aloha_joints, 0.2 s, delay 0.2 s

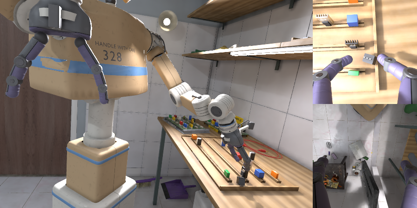R joints 150 59 -121 144 -81 34 129, 241 -344 1139, 0 0 -100, 77 64 0, 126, tips 0 -74 146, 0 74 147. L joints 39 3 -53 70 27 -91 147, 525 187 894, 40 33 -86, 63 -78 -1, 44, tips 0 31 146, 0 -30 147. Torso joints 590. Base. Camera 546 -554 1204, -47 86 -19, 86 49 11
[0.686, 0.049, -0.917, 1.218, 0.480, -1.590, 2.561, 0.35, 0.000, 0.031, 0.146, 0.000, -0.030, 0.147, 2.626, 1.035, -2.113, 2.509, -1.409, 0.599, 2.253, 1.00, 0.000, -0.074, 0.146, 0.000, 0.074, 0.147, 0.590, 0.000, 0.000, 0.000]

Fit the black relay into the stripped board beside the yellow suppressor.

[0.650, 0.083, -0.940, 1.274, 0.500, -1.528, 2.568, 0.31, 0.000, 0.027, 0.145, 0.000, -0.026, 0.146, 2.626, 1.035, -2.113, 2.509, -1.409, 0.599, 2.252, 1.00, 0.000, -0.074, 0.146, 0.000, 0.074, 0.147, 0.590, 0.000, 0.000, 0.000]
